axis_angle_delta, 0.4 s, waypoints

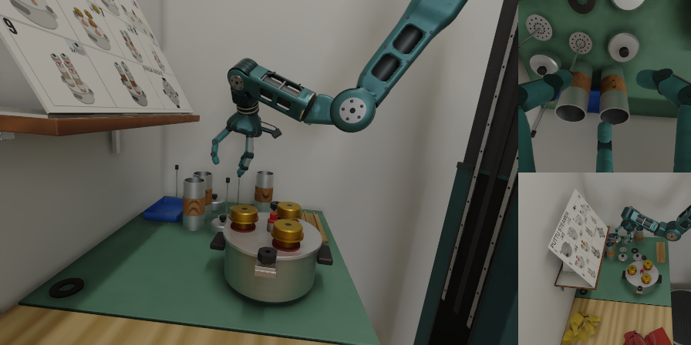R 513 -167 189, 23 0 -97, 42 90 10, 78, tips 0 -47 152, 41 23 153, -41 24 153. Base. Camera 421 569 341, 2 -97 -22, -100 -4 7

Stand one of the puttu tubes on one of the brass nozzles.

position: -8.5 -13.7 -0.8; rotation: 0.11 0.48 -0.87 26.8; gripper: 7.8; thumb: 0.0 0.0 0.0; index: 0.0 0.1 0.0; middle: 0.0 0.0 0.0
base: -0.1 0.0 0.0
